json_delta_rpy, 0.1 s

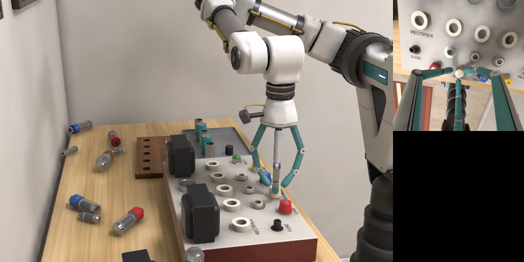R 323 63 97, 0 0 -100, -27 -96 0, 29, tips 0 -23 198, 17 10 198, -18 10 198. Base. Camera 599 983 570, -10 -93 -34, -99 11 -1

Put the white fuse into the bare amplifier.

{"arm": {"position": {"x": 9.2, "y": -19.3, "z": 10.3}, "grip": 0.23}}
